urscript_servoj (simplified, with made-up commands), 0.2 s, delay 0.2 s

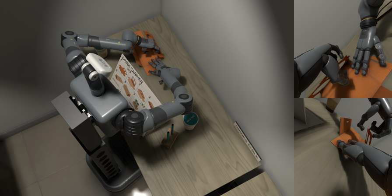R joints 71 27 -98 82 103 -18 -30, 515 106 -26, -1 13 -99, 13 98 13, 47, tips 70 88 86, 34 146 93, 6 156 97, -22 148 93. L joints 14 70 -39 117 51 -29 13, 553 219 78, 18 -14 -97, -79 58 -23, 25, tips 17 -18 108, 27 -75 109, 6 -44 75, -13 -40 66. Torso joints 699. Base. Camera -148 -685 1792, 24 35 -90, 77 -64 -4
right: servoj([1.2420, 0.4751, -1.7073, 1.4357, 1.7927, -0.3165, -0.5157])
right: rq_move(130)
right: set_thumb([0.070, 0.088, 0.086])
right: set_index([0.034, 0.146, 0.093])
right: set_middle([0.006, 0.156, 0.097])
right: set_ring([-0.022, 0.148, 0.093])
left: servoj([0.2452, 1.2132, -0.6763, 2.0344, 0.8933, -0.5030, 0.2314])
left: rq_move(188)
left: set_thumb([0.017, -0.018, 0.108])
left: set_index([0.027, -0.075, 0.109])
left: set_middle([0.006, -0.044, 0.075])
left: set_ring([-0.013, -0.040, 0.066])
set_torso([0.699])
set_base([0.000, 0.000, 0.0000])

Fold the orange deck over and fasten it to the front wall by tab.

right: servoj([1.2736, 0.4379, -1.7793, 1.4086, 1.7403, -0.2918, -0.4404])
right: rq_move(120)
right: set_thumb([0.075, 0.082, 0.090])
right: set_middle([0.006, 0.152, 0.102])
right: set_ring([-0.023, 0.147, 0.093])
left: servoj([0.2609, 1.2104, -0.6828, 2.0243, 0.9082, -0.5072, 0.2226])
left: rq_move(189)
left: set_thumb([0.018, -0.018, 0.107])
left: set_index([0.027, -0.074, 0.109])
set_base([0.000, 0.000, -0.0002])
